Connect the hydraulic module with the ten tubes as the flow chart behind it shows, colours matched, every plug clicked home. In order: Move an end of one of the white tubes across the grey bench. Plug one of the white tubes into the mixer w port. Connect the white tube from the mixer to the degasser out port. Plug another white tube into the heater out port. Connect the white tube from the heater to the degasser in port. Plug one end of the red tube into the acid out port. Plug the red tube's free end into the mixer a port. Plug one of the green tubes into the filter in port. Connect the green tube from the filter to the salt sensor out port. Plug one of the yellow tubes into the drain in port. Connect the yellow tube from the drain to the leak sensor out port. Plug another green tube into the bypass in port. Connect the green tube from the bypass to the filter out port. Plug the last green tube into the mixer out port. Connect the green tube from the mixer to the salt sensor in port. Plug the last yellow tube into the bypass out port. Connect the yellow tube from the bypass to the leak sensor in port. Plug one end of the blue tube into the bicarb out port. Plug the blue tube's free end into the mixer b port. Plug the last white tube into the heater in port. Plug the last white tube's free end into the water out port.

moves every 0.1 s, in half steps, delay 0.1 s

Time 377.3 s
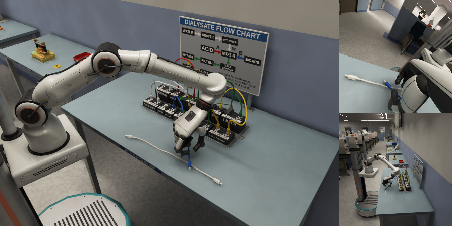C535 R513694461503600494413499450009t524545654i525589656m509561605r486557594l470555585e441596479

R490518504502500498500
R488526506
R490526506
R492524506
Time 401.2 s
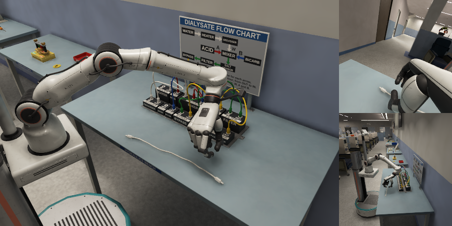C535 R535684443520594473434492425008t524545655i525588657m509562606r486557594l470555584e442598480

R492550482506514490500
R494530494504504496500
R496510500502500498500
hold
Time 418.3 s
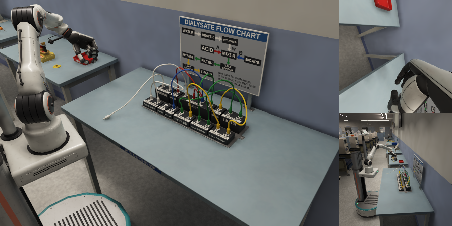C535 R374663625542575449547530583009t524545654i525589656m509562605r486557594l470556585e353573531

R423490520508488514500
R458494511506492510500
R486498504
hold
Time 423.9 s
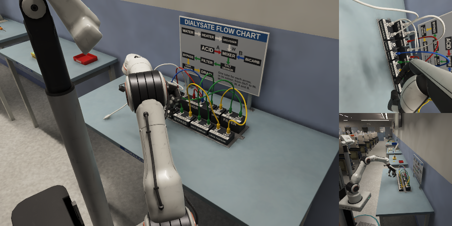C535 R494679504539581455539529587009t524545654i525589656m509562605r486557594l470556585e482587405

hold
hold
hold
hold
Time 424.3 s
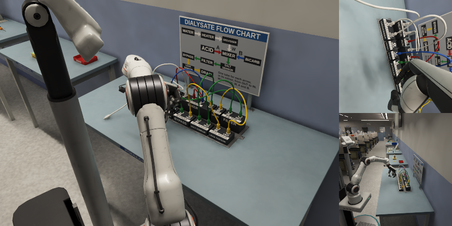C535 R494679504539581455539529587009t524545654i525589656m509562605r486557594l470556585e482590405

R480498507502496504500
R453496521506490510500
R425494534508484516500
R407494542509480520500
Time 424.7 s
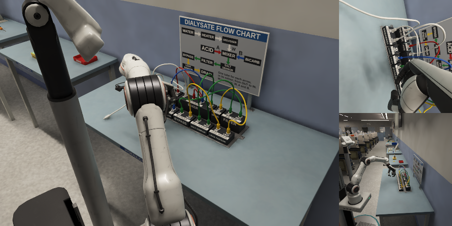C535 R487679508537583459533529590009t524545654i525589656m509562605r486557594l470556585e481590405

R399494547511478520500
R397494547513478522500
R395494547513478524500
R397492547513478524500
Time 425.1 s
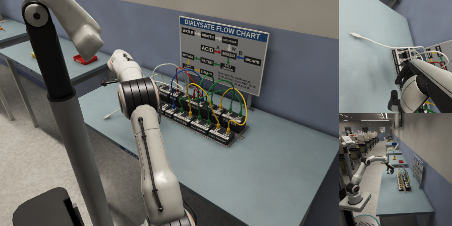C535 R464679519530591471514526596009t524545654i525589656m509562605r486557594l470556585e476594408

R397494549513476524500
R399498547513476524500
R397502547515478526500
R397508547515478526500
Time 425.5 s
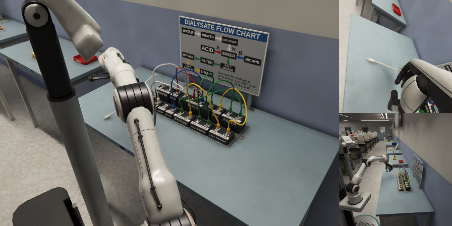C535 R441679530519597483493519598009t524545654i525589656m509562605r486557594l470556585e472599412

R401520549515476528500
R409532550515476528500
R431542544515482524500
R449548535513486520500
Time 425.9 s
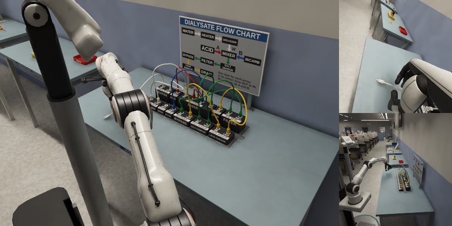C535 R419684541504600494473507596009t525545654i525589656m509562605r486557594l470556585e468608418

R475544519508492514500
R496536510
R506518504504500504500
hold
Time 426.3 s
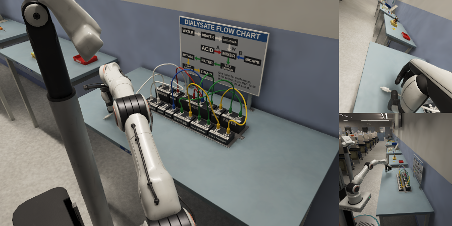C535 R414693546497600498468501595009t524545654i525589656m509562605r486557594l470556585e467614421

hold
hold
R504508498
R506518498
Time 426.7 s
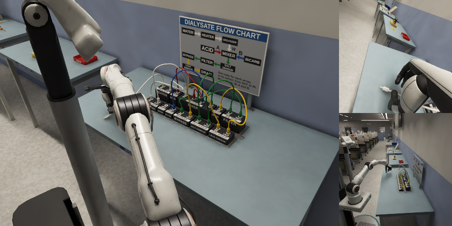C535 R414694546496600499468500595009t525545654i525589656m509562605r486557594l470556585e468614421

R510528500
R510530500
R508526500
R506518500
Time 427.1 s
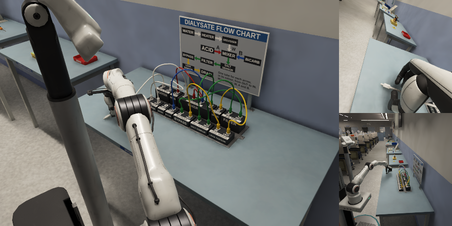C535 R416700546496600499468500595009t524545654i525589656m509562605r486557594l470556585e468615422

R506512498
R504508498
hold
hold
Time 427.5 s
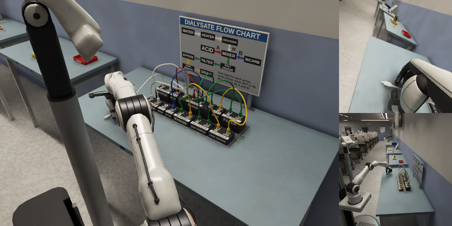C535 R417703547496600499468500595009t524545654i525589656m509562605r486557594l470556585e468616422

R500498498
hold
Rt500502500i500497500
R500496498t500504500i501495500
R498496498t500504500
Rt500504500i501495500
Ri500495500
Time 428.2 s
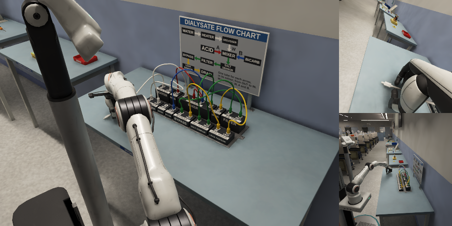C535 R417703547496600499468500595003t525548654i526584657m509562605r486557594l470556585e468616422

Rt500503500i500495500
Rt500503500i500495500
Rt500503500i501495500
Rt500504500i501495500
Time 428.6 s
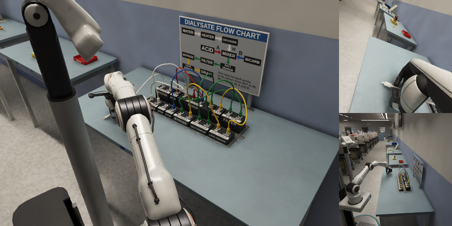C535 R417703547496600499468500595000t525552655i526579657m509562605r486557594l470556585e468616422

Rt500504500i501495499
R502496498t499505500i500494499
R502490498t500501499i500497499
R502480498t500507496i501492495m500500499r500500498l501500498
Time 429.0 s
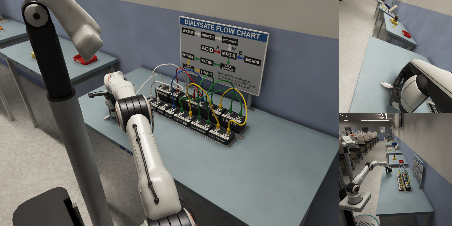C535 R417702547496600499468500595000t524554656i526577658m509562605r486557594l470556585e468616422

R500468498t502515492i503485491m500500496r500500496l501500496
R500458498t502520489i504480487m500500495r500500496
R500454498t502519490i504481488m500500495r500500496l501501496
R500460498i503482489m500500496r500500496l501501496
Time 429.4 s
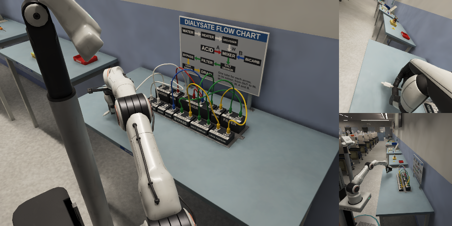C535 R417695547496600499468500595000t525555654i527574657m509562600r486557590l470556581e469614421

R500476498m500500496r500500496
R500490496t502514493i503486492m500500496r500501496l500501497
Rt501510495i502490494m500500496r500501496l500501497
Rt501508496i502492495m500500496r499501496l500501497
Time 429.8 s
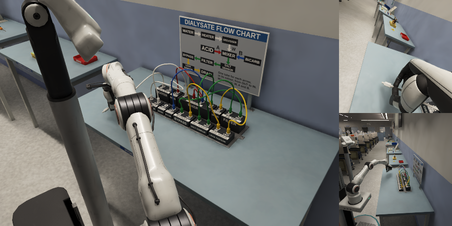C535 R417691547496600499468500595000t525555654i527574657m509562595r486557585l470557577e469613421

R502498498t501509496i502491495m500500496r499501496l500501497
Rm500501496l500501497
Rr500502498
R502496498500500498500t501510495i502490494m500502498l500501499
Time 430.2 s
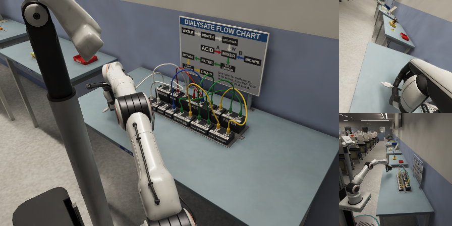C535 R417691547496600499468500595000t525555655i527574657m509562590r486558580l469559573e469613421

R516488498502500490500t501511495r500502499
R532478499506496482500i501489494r499502499
R554464497511494470500t500512494i501488493
R572456496515492460500t501514493i502486492
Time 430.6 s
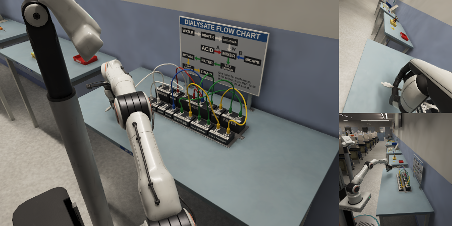C535 R422688547506600502466500594000t525555655i527574657m509564589r486561579l469560572e469611420

R584448496517490452500t502516492i503485491
R594444498519488444500t502518491i503483489
R598442499520488442500t502519490i504482489
R600440499520488442500
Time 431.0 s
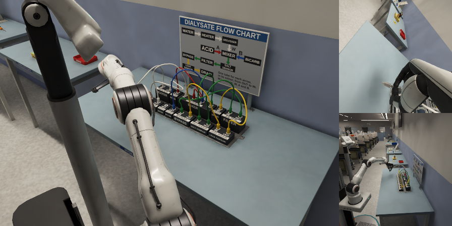C535 R443677548540590517459501591000t525556655i526574657m509564589r485561579l469560572e471602413

R602444501520488442500
R604452503518490442500
R606476509515492450500
R604506517513492460500
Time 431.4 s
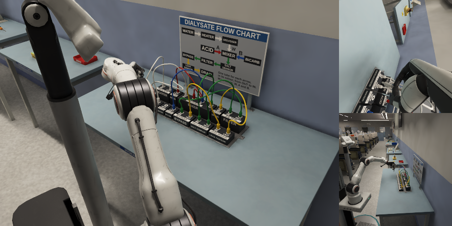C535 R467664549569564533453506588000t525556655i526574657m509564589r485561579l469560572e474593406

R589542524507496476500
R569564526
R553562521
R538546515
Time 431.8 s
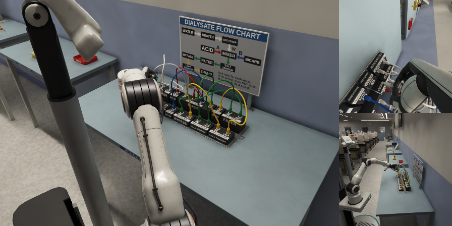C535 R484673555576553537452509587000t525556655i526574657m509564589r485561579l469560572e478595409

R522526509
R514514502t502517491i504483490
R508504500t502513493i503487492m500500499r500501499l500500499
Rt501508496i502491495
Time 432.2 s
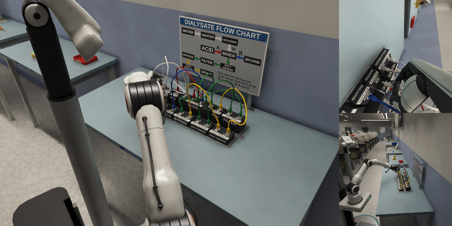C535 R489679557577553537452509587000t525556655i526574657m509564589r485561579l469560572e479598413

R500500498
Rt501510495i502490494l501500500
Rt501512494i502488493m500500501l501500501
Rt501513493i502487492
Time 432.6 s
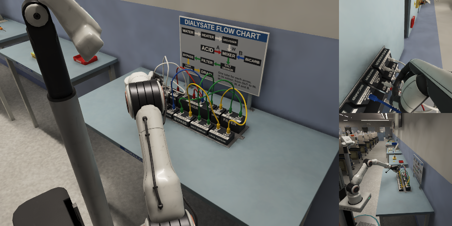C535 R489679557576553537452509587000t525555655i526574657m509564588r486562579l468560571e480598413

hold
Rt502514493i503486492
R502504500502500500500
R502514502504500500500
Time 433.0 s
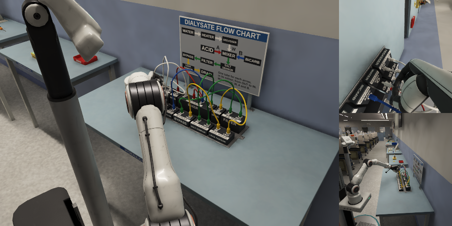C535 R489679557576553537452509587000t525555655i526574657m509564589r486562579l468560572e480598413

R502520502t502515492i503486491
R502518500502500500500t502517491i504484490
R502514498t502518490i504482489
R500514498t502519490
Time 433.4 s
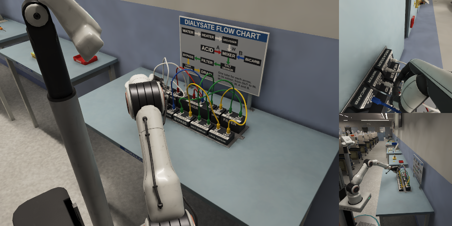C535 R489683558576552538452506587000t525556655i526574657m509564589r486562579l468560572e479599414

R500510498
hold
R502504498i504482488
R502504498
